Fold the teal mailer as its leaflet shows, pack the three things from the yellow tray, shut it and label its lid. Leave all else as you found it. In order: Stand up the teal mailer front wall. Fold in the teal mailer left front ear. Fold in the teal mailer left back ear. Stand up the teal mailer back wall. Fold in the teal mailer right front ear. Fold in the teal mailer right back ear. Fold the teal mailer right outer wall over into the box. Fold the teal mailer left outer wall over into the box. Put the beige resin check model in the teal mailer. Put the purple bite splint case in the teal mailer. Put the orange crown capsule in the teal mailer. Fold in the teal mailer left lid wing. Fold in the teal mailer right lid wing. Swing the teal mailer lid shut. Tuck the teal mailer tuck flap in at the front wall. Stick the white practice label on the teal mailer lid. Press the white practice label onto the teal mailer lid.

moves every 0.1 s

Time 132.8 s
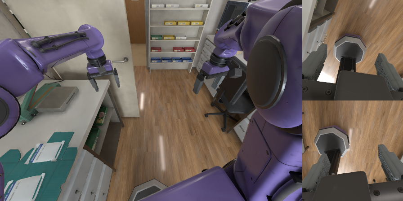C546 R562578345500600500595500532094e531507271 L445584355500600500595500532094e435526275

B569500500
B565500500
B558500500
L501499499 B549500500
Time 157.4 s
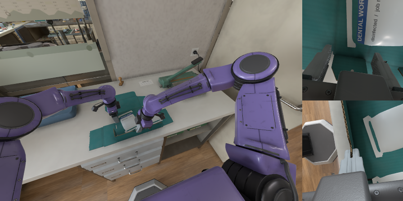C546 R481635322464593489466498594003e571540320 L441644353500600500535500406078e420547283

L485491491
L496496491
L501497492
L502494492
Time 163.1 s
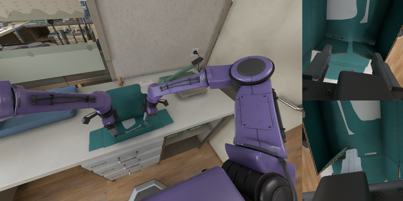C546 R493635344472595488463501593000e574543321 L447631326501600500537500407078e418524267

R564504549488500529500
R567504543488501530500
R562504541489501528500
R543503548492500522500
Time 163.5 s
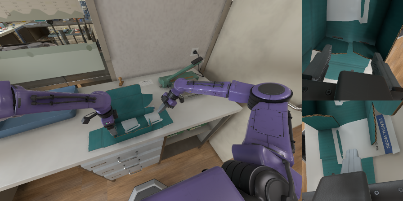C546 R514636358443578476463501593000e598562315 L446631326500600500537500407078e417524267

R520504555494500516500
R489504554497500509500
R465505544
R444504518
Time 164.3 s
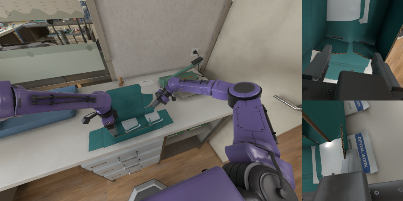C546 R501638366434571475464500593000e586568323 L447631326501600500537500407078e418524267

R501500454515513496500
R489500459518517491500
R478498466517519485500
R472498474515520480500
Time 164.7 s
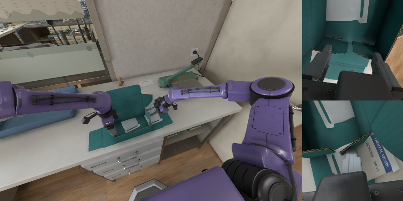C546 R497638352441581502481484597000e595557316 L446631326500600499537499407078e417525267

R471499483514520477500e403400494
R469500491513518475500e381411485
R464500501513516476500e375438475
R459501513514512480500e381463470
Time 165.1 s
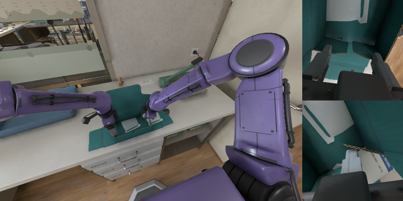C546 R489637349464591522494474596000e561527313 L447631326501600499537499407078e417524267

R459502520515508487500e402484471
R470502518511504493500e438496480
Re471500489
hold
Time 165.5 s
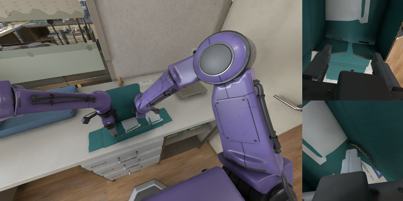C546 R479637353478590537497461592000e536523305 L447630326501600500538499407078e418524267

hold
hold
R511487492497497498500
R526473483493494495500 L499510501
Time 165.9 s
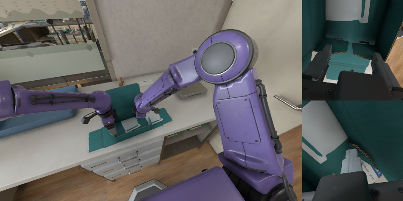C546 R479637353478590537497461592000e537523305 L447630326501600500538499407078e417524267

R543465483489490491500
R554469491485487488500
R561480505484486487500
R565491515483486487500
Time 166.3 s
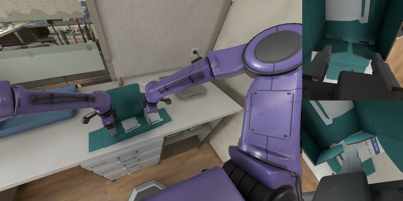C546 R494626349485596523481475595000e563523308 L446630326501600500538499407078e417524267

R569502523485487488500e555528511
R570510527486489489500e545529510
R567520528489491491500
R562529527491492493500
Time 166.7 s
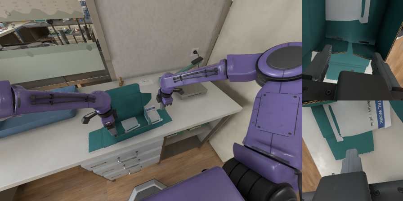C546 R520628358496600505466494594000e579531311 L446630326501600500538499407078e417524267

R553541523493494495500
R544550519496496496500
R528549512
R514541507
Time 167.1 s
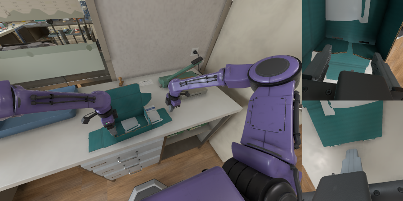C546 R534643363500600500462500592000e584540315 L446630326501600500538499407078e417524267

R502526503
R497516501e498509506
R493508499e498505504
R491504498e497502503
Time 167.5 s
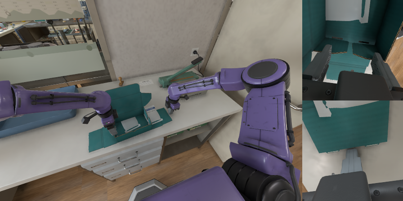C546 R533648363500600500462500592000e583544318 L446631326501600500538499407078e417524267

R492500499499500500500
R494498500
R495496500
R495493500
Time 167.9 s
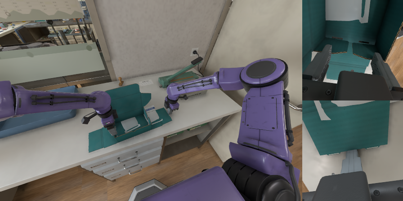C546 R532648362501600500461500592000e582544318 L446631326500600499537499407078e417524267

R494491500499500503500
R493490500498500505500
R492488499496500510500
R491486499494500514500
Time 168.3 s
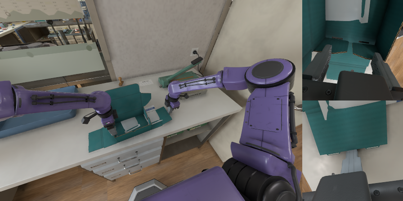C546 R532645362497600499461500592000e584543317 L446631326500600499537499407078e417524267

R489484498492500520500
R488484498489500525500
R486485497487500529500
R486487496485504531500
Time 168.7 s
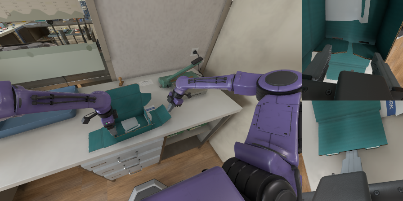C546 R529639361469594486461501592000e595550314 L446631326500600500537499407078e417524267

R484491495479520525500
R482495495471537516500
R479494494463550505500
R478491494459554497500e494493502
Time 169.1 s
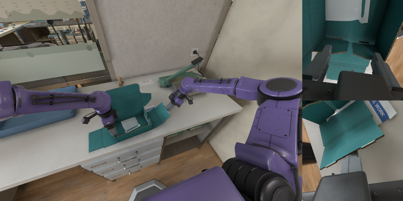C546 R523636359444580477499528596000e599556312 L446631326500600499537499407078e417524267

R475490493458555491500
R474491492458554487500
R476495492459553484500
R477498492462549484536
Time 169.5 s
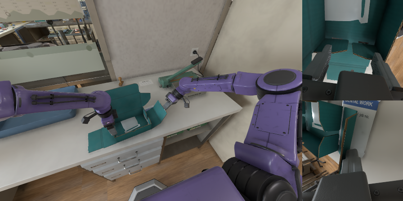C546 R515633356440576475556561556000e594549314 L446631326500600499537499407078e417525267

R477500493473534488500
R479499494485518494500
R484500495
hold
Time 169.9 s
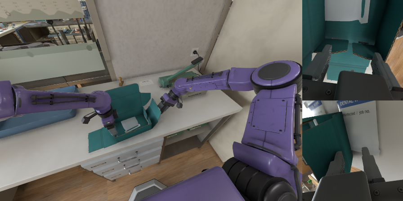C546 R510632353441576475571564529036e588544315 L446631326501600499537499407078e417525267

hold
hold
hold
hold
hold
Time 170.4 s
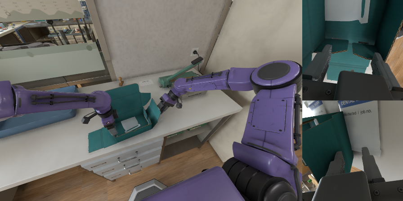C546 R510632353440576475571565529036e588544315 L446631326501600499537499407078e417525267

R479495496500499499528
R460490490500498499540
R450491485502498499500
R455498484504499500500
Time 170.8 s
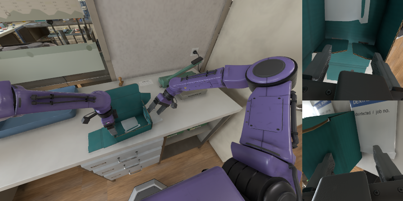C546 R500630350442577474571564531076e582541316 L446631326501600499537499407078e417525267

R464505486506500499496
R469508488507500496485
R478512491513501484500
R486515496520503470490e419448477
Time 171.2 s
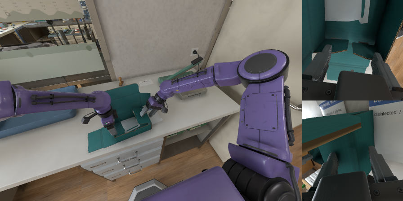C546 R489631345445582481573558536060e573536317 L446631326500600499537499407078e416525267

R495517502528505458500e391442459
R499518507532507456492e377456446
R498518515535508472500e392475443
R495516521534505492500
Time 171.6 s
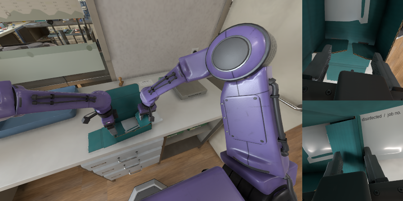C546 R489636346487598515591506541043e537520302 L447631326501600499537499407078e417525267

R496512519525502503500e451498467
R497508513513500505500e480501488
Re502501503
Re512501510
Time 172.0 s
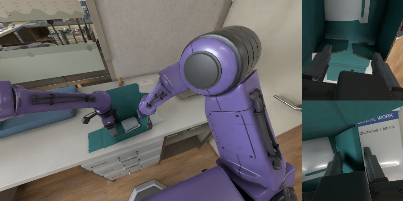C546 R488639350484592535592500540042e526519295 L447631326501600499537499407078e417525267

Re517501514
Re521502517
Re527504521
R500502502e533508526
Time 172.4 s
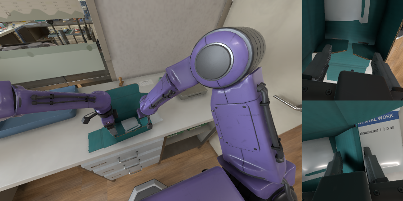C546 R488639350484592536592500540042e533520300 L447631326501600499537499407078e417525267

Re540513530
Re545519534
R500502503501500500496e545524533
R498506510508500503500e523519522
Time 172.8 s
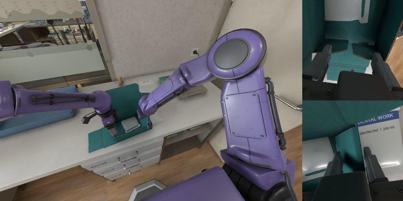C546 R488639350484592536592500540042e547525310 L447631326501600499537499407078e417525267

R495512516517500506497e504517515
R492514517519500508500
R493510512
R496505507506500504497
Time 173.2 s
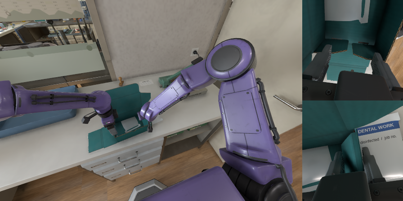C546 R487642355478583551592500540037e549530315 L447630326501600499537499407078e417525267

R501503505502500501495
R503503504501500499490
R504502505
R504502505501500497490
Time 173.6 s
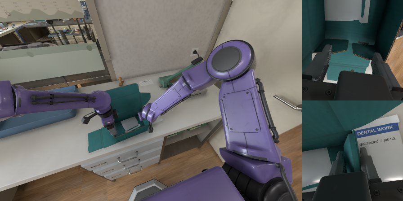C546 R487642355477582553592500540029e550531316 L446630326501600499537499407078e417525267

R505501505501500496490
R505501505501500495490
R504500504501501496490
R503499504501501497490
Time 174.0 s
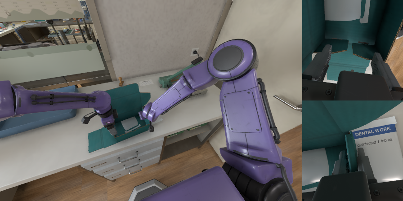C546 R488642356478582553591499540020e550531315 L446630326501600499537499407078e417525267

R502499503501501497490
R501499503501500497491
R501500503501500497492
R500501502500500498493 L500510501
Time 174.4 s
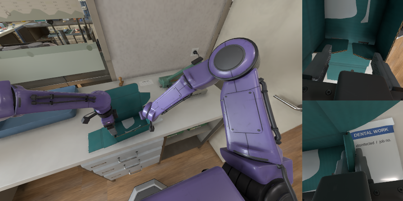C546 R489641356478582553591498540014e550530315 L446630326501600499537499407078e417525267

R500502502500501498493
R500502502500501499493
hold
hold
hold
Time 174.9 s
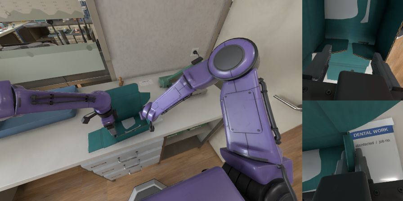C546 R489641356479582553591498540013e550530315 L446630326501600499537499407078e417524267

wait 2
R499508503500500499500 L499510501
R499514504
R498517504
R498519504500500498500 L498510501
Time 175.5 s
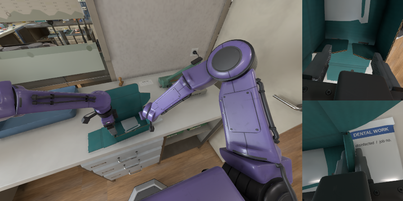C546 R488642357478582553591498541014e549531316 L446631327501600499537499407078e417525268

R498521503
R498522503 L498510501
hold
R498519503500500499510
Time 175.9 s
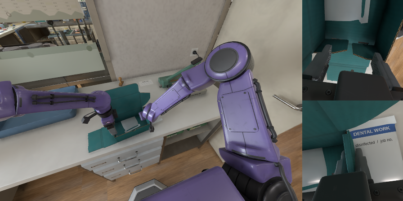C546 R488644357478582553591498541014e549532317 L446631327501600500537499407078e416525268

R498518503500500500500
R498515503500500501500
hold
R498513505
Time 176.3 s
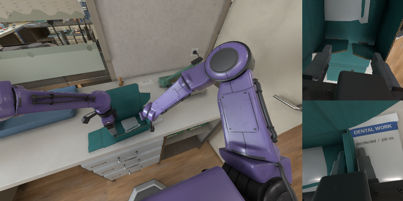C546 R488645356477584550591500541024e549532317 L446631326501600499537499407078e416525268

R498513505503501500491
hold
hold
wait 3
R498504505503501501509 L498503501
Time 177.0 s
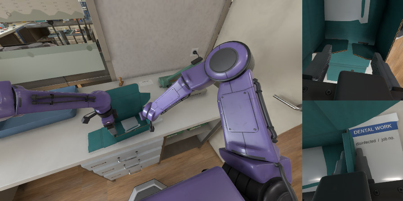C546 R488645356478584550591499541015e549532317 L446631326501600499537499407078e416525268

R499495503503501502500 L497496501
R505488490 L494486500
R511483475 L488477497499499500500e488491485
R517482461 L473477487499494498500
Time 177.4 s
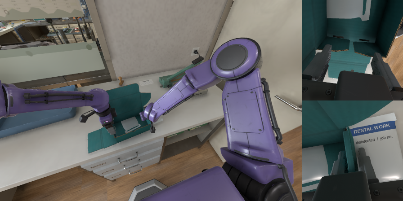C546 R490642353477583551591500541024e553529313 L446628325501600498537498407078e416523263

R517483460 L456484478498488495460
R512489472 L446495474496477491460
R504496487500500500476 L446501477494467487460
L451505481493458483460
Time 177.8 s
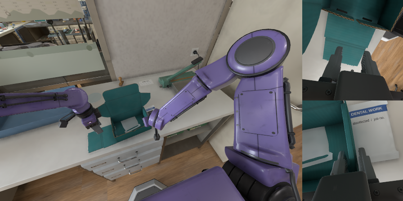C546 R495637342477582552591500541014e558525311 L430623318510599497556491418037e403522254

R500501502 L457506483492452481463
L460506484491449480500
R501501500 L461508485491448480500
L463513487491448480500
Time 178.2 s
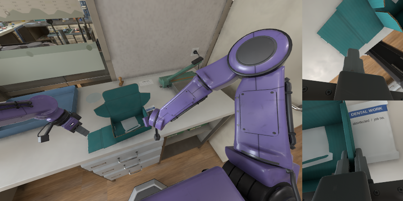C546 R495637342476582552591501541013e558525310 L415625312534594500587468462000e391526243

L465519488491448480500
L468527488491448480500
L472531488492451481500e472527473
L481525491494465486500
